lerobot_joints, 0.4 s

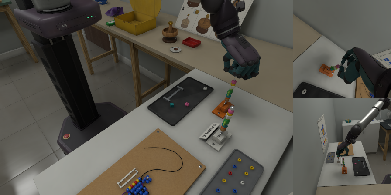R joints 3 69 36 56 -73 40 61, 777 146 150, 0 0 -100, 99 -15 0, 2, tips 18 34 106, 19 56 108, 6 45 62, -10 42 56, -22 42 51. Torso joints 767. Camera 842 -355 477, -48 55 -68, 78 63 -4
{"j1.pos": 2.5, "j2.pos": 69.1, "j3.pos": 36.3, "j4.pos": 56.0, "j5.pos": -73.2, "j6.pos": 40.0, "j7.pos": 61.4, "grip.pos": 2, "thumb_x.pos": 17.6, "thumb_y.pos": 33.9, "thumb_z.pos": 106.4, "index_x.pos": 19.2, "index_y.pos": 56.5, "index_z.pos": 107.8, "middle_x.pos": 6.2, "middle_y.pos": 45.3, "middle_z.pos": 62.5, "ring_x.pos": -10.1, "ring_y.pos": 42.1, "ring_z.pos": 56.1, "little_x.pos": -21.9, "little_y.pos": 41.6, "little_z.pos": 50.9, "t1.pos": 767.1}

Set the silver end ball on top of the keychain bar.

{"j1.pos": 2.1, "j2.pos": 70.1, "j3.pos": 35.5, "j4.pos": 55.7, "j5.pos": -73.6, "j6.pos": 39.1, "j7.pos": 62.1, "grip.pos": 0, "thumb_x.pos": 17.9, "thumb_y.pos": 38.7, "thumb_z.pos": 103.8, "index_x.pos": 20.0, "index_y.pos": 51.3, "index_z.pos": 104.7, "middle_x.pos": 6.2, "middle_y.pos": 44.5, "middle_z.pos": 63.0, "ring_x.pos": -10.6, "ring_y.pos": 41.7, "ring_z.pos": 56.7, "little_x.pos": -21.5, "little_y.pos": 41.6, "little_z.pos": 50.8, "t1.pos": 767.1}
